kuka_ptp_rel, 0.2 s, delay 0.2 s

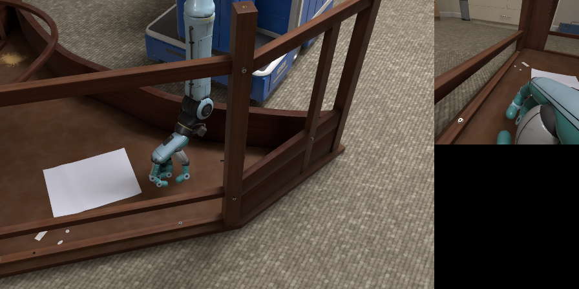R joints -25 78 50 42 40 -37 33, 895 235 96, 30 36 -88, 76 -65 0, 12, tips 20 35 128, 21 77 130, 8 51 88, -11 48 78, -26 47 71. Camera 1666 824 1287, -60 -34 -72, -51 86 2

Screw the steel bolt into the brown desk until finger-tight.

END
